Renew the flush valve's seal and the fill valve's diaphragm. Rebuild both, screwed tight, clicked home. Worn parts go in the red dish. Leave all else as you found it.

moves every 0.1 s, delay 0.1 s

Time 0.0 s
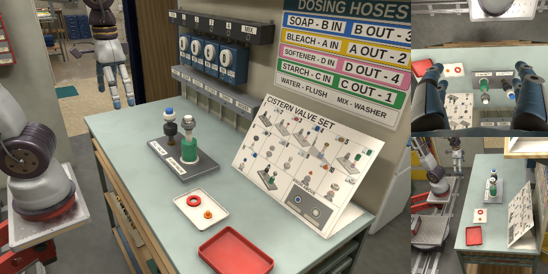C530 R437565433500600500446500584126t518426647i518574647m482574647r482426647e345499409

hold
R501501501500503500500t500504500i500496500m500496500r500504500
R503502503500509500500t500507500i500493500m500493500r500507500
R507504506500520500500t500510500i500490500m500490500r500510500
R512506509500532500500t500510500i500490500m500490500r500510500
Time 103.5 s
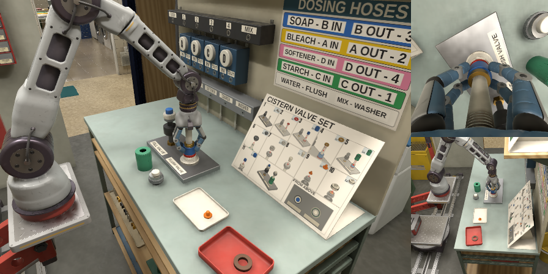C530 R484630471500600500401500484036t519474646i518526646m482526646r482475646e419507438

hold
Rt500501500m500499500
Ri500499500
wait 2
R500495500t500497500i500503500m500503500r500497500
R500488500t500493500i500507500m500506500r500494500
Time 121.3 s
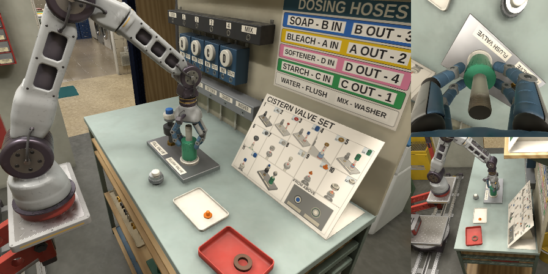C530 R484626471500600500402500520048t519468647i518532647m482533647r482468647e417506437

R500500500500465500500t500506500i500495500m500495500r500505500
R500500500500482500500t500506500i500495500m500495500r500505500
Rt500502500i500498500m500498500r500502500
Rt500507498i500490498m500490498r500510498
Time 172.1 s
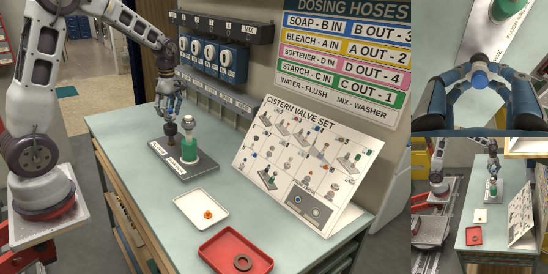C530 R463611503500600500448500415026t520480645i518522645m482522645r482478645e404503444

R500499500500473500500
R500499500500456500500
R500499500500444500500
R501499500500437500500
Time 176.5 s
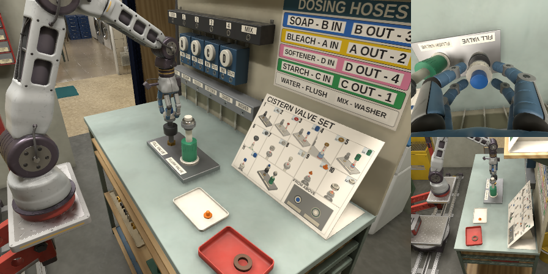C530 R463610503500600500465500594046t519469647i518531647m482531647r482469647e403503444

R500500500500563500500
R500500500500563500500
R500500500500564500500
R500500500500564500500
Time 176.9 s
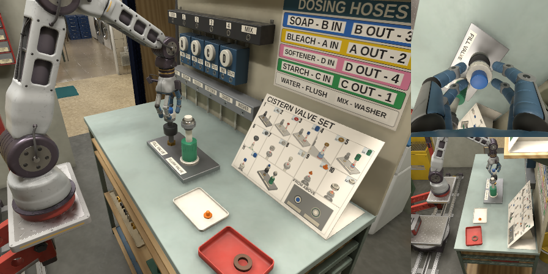C530 R463610503500600500549500587046t519469647i518531647m482531647r482469647e404503444

R500500500500563499500
R500500500500563499500
R500500500500563499500
R500500500500564500500
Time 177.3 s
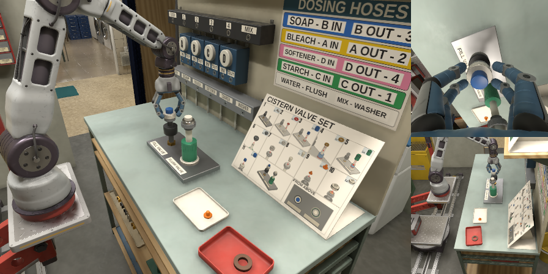C530 R463610503500600500599500517046t519469647i518531647m482531647r482469647e404503444

R500500500500564500500
R500500500500563500500
R500500500500563499500
R500500500500563499500
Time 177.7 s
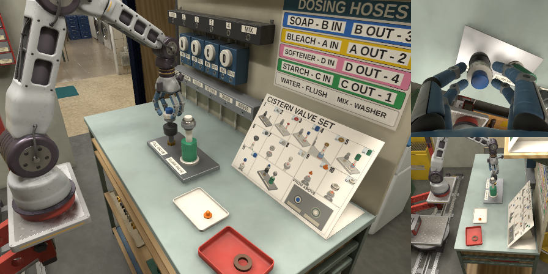C530 R463610503500600500576500435046t519469647i518531647m482531647r482469647e404503444

R500500500500563499500t500501500i500499500m500499500r500501500
R500500500500563500500t500504500i500495500m500495500r500505500
R500500500500563500500t500505500
R500500500500555500500t500505500i500495500m500495500r500505500
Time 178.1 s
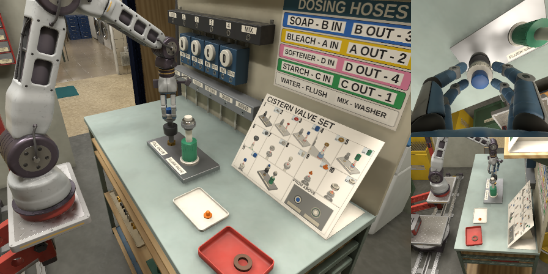C530 R463610503500600500498500400041t519471647i518529647m482529647r482471647e404503444

R500500500500542499500t500505500i500495500m500495500r500505500
R500500500500515499500t500505500i500495500m500495500r500505500
R500500500500487500500t499500500i500495500m500499500r500505500
R500500500500461501500t500502499i500496499m500496499r500503499
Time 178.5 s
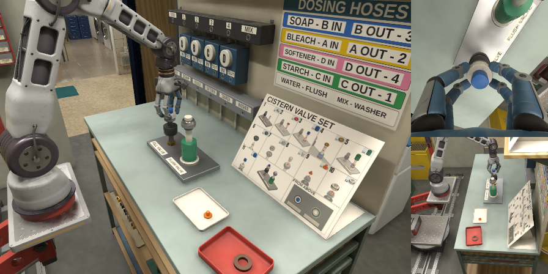C530 R463610503500600500457500410032t519476647i518525647m482525647r482476647e403503444

R500500500500446500500t500507497i500489496m500489496r500510496
R500500500500438500500t500513496i500482494m500481494r500517494
R500500500500437500500t500514496i500480493m500479493r500520493
R500499500500436501500
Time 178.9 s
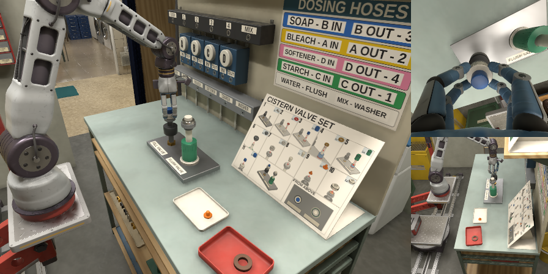C530 R463610503500600500530500404029t519478646i518523646m482524646r482477646e403503444

R500499500500436500500
R500499500500436500500
R500499500500437500500i500481493
R500499500500437501500
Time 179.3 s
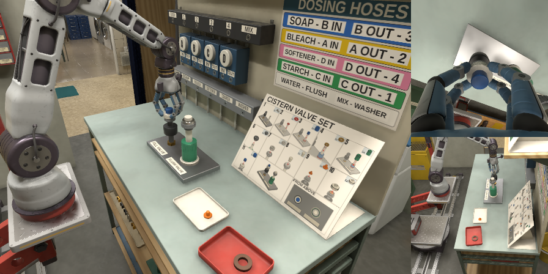C530 R463610503500600500593500462028t519478646i518522646m482523646r482478646e403503444

R500499500500436501500
R500499500500436500500
R500499500500436500500
R500499500500437500500
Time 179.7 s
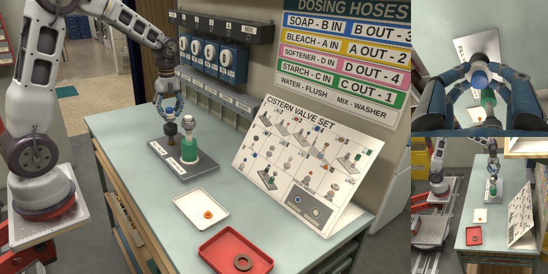C530 R463610503500600500588500547028t519478646i518522646m482523646r482478646e403503444

R500499501500437500500
R500499500500436500500
R500499500499436500500
R500500500499436500500
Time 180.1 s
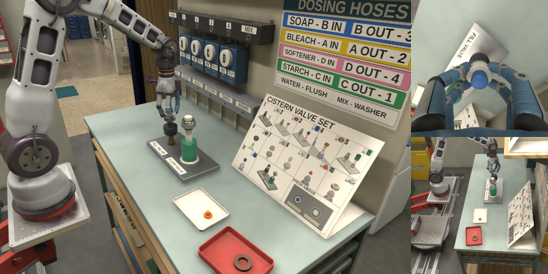C530 R463610503500600500519500598028t519478646i518522646m482523646r482478646e403502444

R500500500500437500500
R500499500500437500500
R500499500500436500500
R500500500500436500500
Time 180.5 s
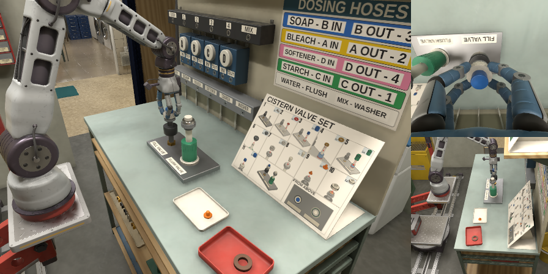C530 R463610503500600500437500578028t519478646i518522646m482523646r482478646e403503444

R500500500500436500500t499511496i500484494m500484495r500516494
R500499500500437500500t500505498i500493498m500493498r500507498
R500499500499437500500t500499500i500500501m500500501r500499500
R500500500500445500500i500501500m500501500
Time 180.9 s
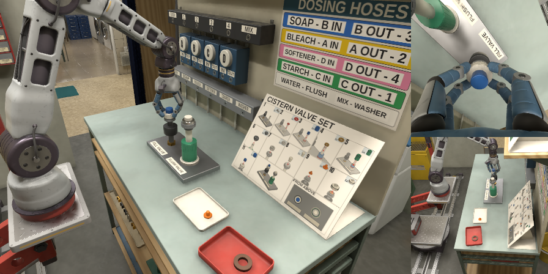C530 R463610503500600500400500501029t519477646i518523646m482523646r482477646e403502444

R500500500500457500500t500499500
R500500500500474500500i500500499m500501499r500499500
Rt500498500i500502500m500502500r500498500
Rt499493500i500506500m500506500r500494500
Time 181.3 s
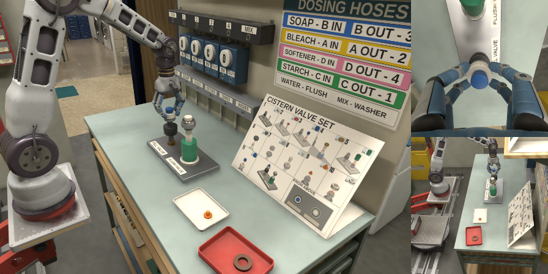C530 R463610503500600500413500451033t520476646i518525646m482525646r482475646e403502444

R500500500500500500500t499492500i500508500m500507500r500493500
Rt499494500i500506500m500505500r500495500
Rt500498500i500502500m500502500r500498500
R500500500500505500500t500501500
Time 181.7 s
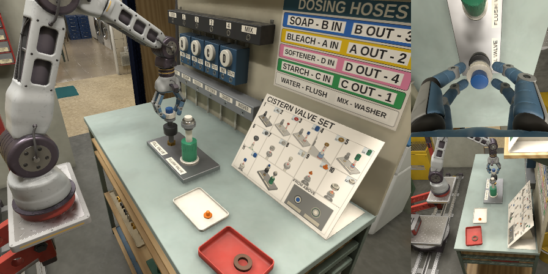C530 R463610503500600500413500450047t519468646i518532646m482532646r482469646e403502444

R500500500500518500500
R500500500500533500500
R500500501500548500500
R500500501500558500500
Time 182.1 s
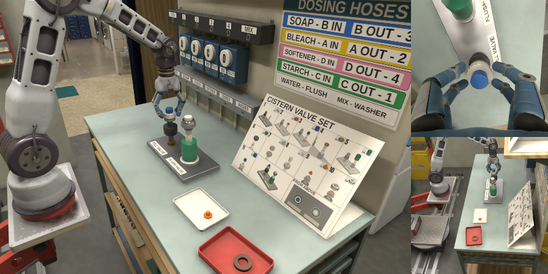C530 R463610503500600500402500479046t519469646i518531647m482532646r482469646e403502444

R500500501500563500500
R500500500500563500500
R500500500500563500500
R500500500500564500500
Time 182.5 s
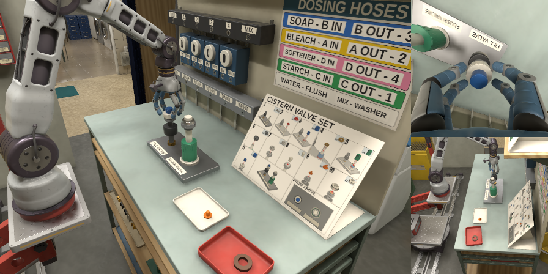C530 R463610503500600500420500560046t519469646i518531647m482532646r482469646e403503444

R500500500500564500500
R500500500500563499500
R500500500500563499500
R500500500500564500500
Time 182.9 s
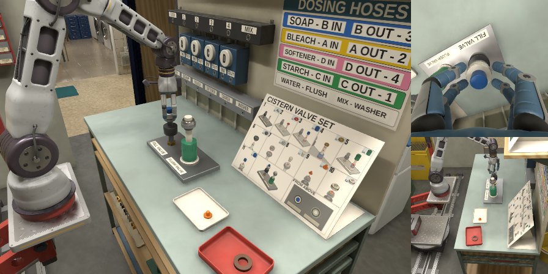C530 R463610503500600500496500600046t519469646i518531647m482532646r482469646e403503444

R501500500500564500500
R500500500500563500500
R500500500500563500500
R500500500500564500500
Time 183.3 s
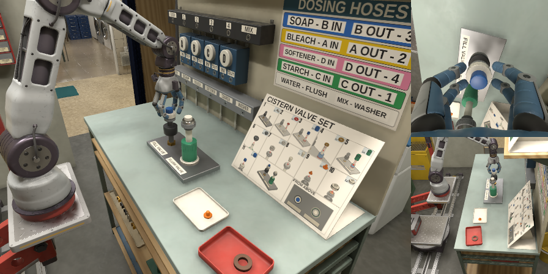C530 R463610503500600500575500567046t519469646i518531647m482532646r482469646e404503444

R500500500500564499500
R500500500500563499500
R500500500500563499500
R500500500500564500500
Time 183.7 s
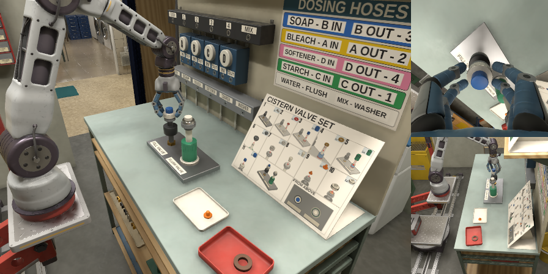C530 R463610503500600500599500485046t519469646i518531647m482532646r482469646e403503444

R500500500500564500500
R500500500500563500500
R500500500500563499500
R500500500500563499500t500502500i500497500m500498500r500503500
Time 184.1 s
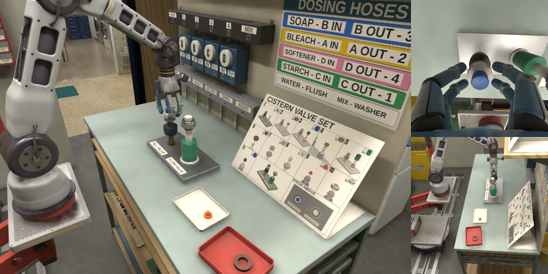C530 R463610503500600500551500414046t519469646i518531647m482532646r482469646e404503444

R500500500500564499500t500505500i500495500m500495500r500505500
R500500500500560500500
R500500500500549500500t500505500i500495500m500495500r500505500
R500500500500530500500t500504500i500495500m500495500r500505500
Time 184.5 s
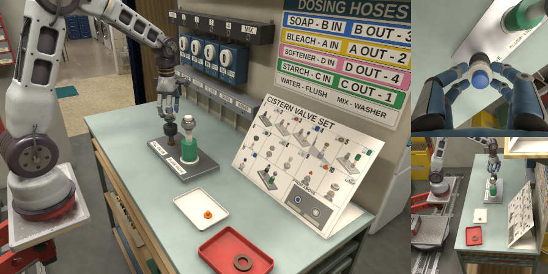C530 R463610503500600500469500405037t519474646i518527647m482528646r482473646e403503444

R500500500500501500500t500504500i500499500m500495500r500505500
R500500500500473500500t500505500i500501500m500501500r500505500
R500500500500452500500t500504499i500493498m500494498r500506498
R500500500500441500500t500507497i500485495m500488496r500512496
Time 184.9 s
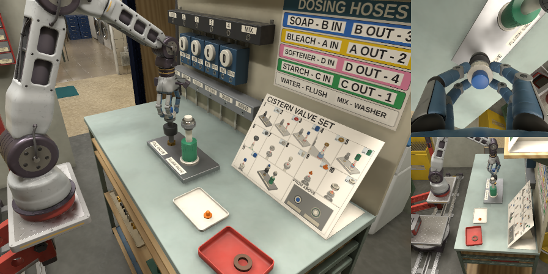C530 R463610503500600500476500403033t519478647i518526647m482526647r482477647e404503444

R500500500500437500500t500509497i500480494m500482495r500515495
R500499500500436500500t499510496i500481494m500482494r500517494
R500499500500436500500t499512496i500480493m500481494r500519493
R500499500500437500500
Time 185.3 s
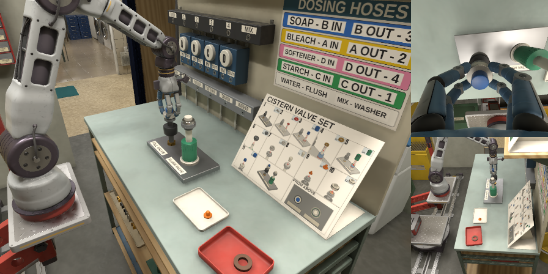C530 R463610503500600500559500419029t519478646i518523646m482524646r482477646e403503444

R500499500500437500500
R500499500500436501500i500481494
R501499501500436501500
R501499501500436500500
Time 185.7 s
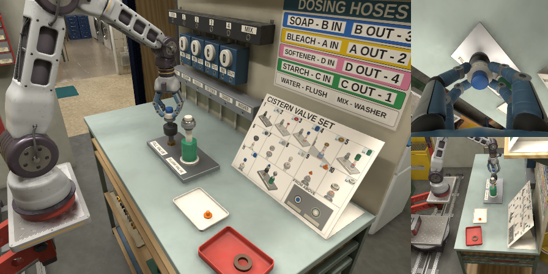C530 R463610503500600500600500494029t519478646i518523646m482523646r482477646e403502444

R500499501500437500500
R500499501500437500500
R501499501500436500500
R501499501500436500500
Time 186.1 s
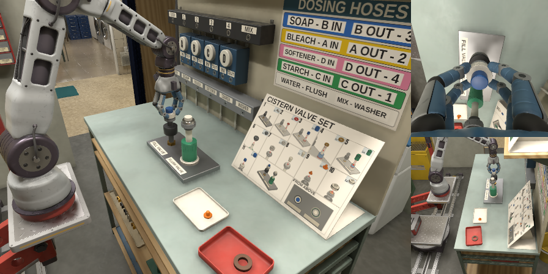C530 R463610503500600500568500573029t519478646i518523646m482523646r482477646e403503444

R501499501500436500500
R500500501500437500500
R500500501500437500500
R500499501500436500500
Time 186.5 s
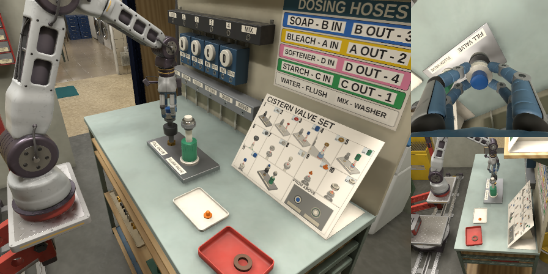C530 R463610503500600500487500599029t519478646i518522646m482523646r482477646e403502444

R501499501500436500500
R501500501500436500500
R500500501500436500500
R500500501500436500500t500508498i500489497m500490497r500512497
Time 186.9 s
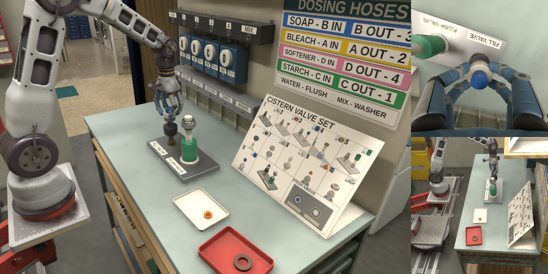C530 R463610503500600500415500553029t519478646i518523646m482523646r482477646e403502444

R500500501500437500500t500501500i500498500m500498500r500502500
R500500501500441500500t500499500i500501500m500501500r500499500
R500500501500451500500
R500500501500465500500t500499500r500499500
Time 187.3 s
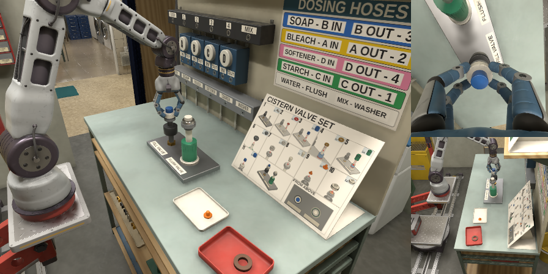C530 R463609503500600500404500472032t519476647i518525647m482524646r482475647e403502444

R500500501500481500500t500499500i500500499m500501500
Rt500496500i500503500m500504500r500496500
Rt499493500i500505500m500507500r500494500
Ri500505500
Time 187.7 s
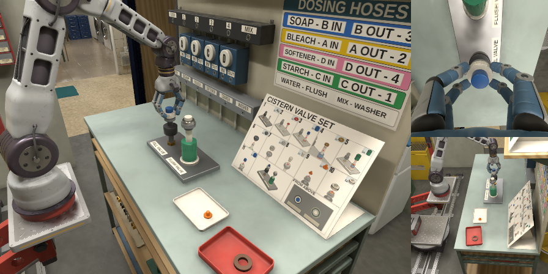C530 R463609503500600500414500450038t519474647i518527646m482526646r482474647e403503444

Rm500503500
R500500500500504500500t500499500i500501500
R500500500500515500500
R500500499500530500500
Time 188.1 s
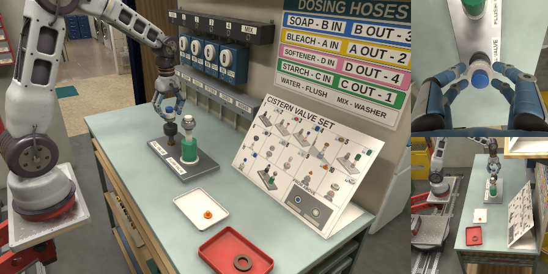C530 R463609503500600500412500453046t518469647i518531646m482531646r482469647e403503444

R500500499500546500500
R500500499500557500500
R500500500500563500500
R500500500500564500500
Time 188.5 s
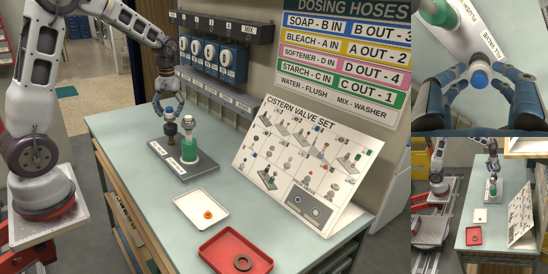C530 R463609503500600500401500517046t518469647i518531646m482531646r482469647e403502444

R500500500500564500500
R500500500500564500500
R500500500500564500500
R500500500500564500500
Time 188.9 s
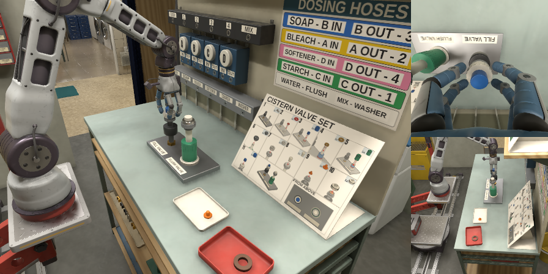C530 R463609503500600500451500587046t518469647i518531646m482531646r482469647e403502444

R500500500500564500500
R500500500500564500500t500502500i500498500m500499500r500502500
R500500500500564499500t500505500i500495500m500496500r500505500
R500500500500562499500
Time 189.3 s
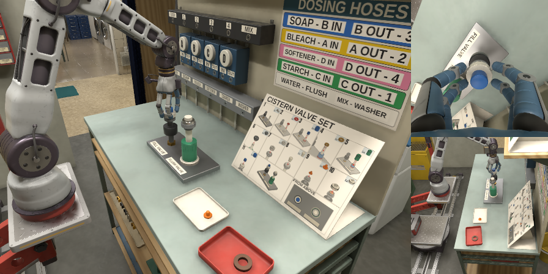C530 R463609503500600500537500593045t518470647i518530646m482531646r482470647e403503444

R500500500500552500500t500505500i500495500m500496500r500505500
R500500500500536500500t500505500i500495500m500496500r500505500
R500500500500506500500t500505500i500495500m500496500r500505500
R500500500500478500500t501500500i500501500m500496500r500500499
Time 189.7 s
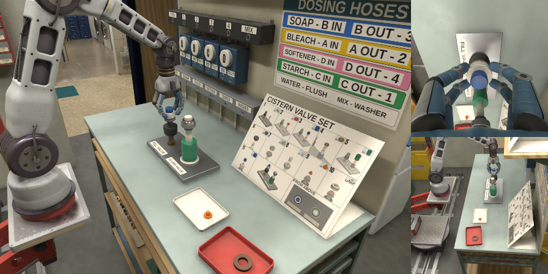C530 R463609503500600500585500553034t518475647i518525647m482526646r482475647e403503444

R500500500500455500500t500501500i500499500m500500501r500502500
R500500500500443500500t500506498i500492497m500493498r500510497
R500500500500437500500t499512496i500483495m500486496r500518495
R500500500500436501500t500515495i500479493m500480493r500522493
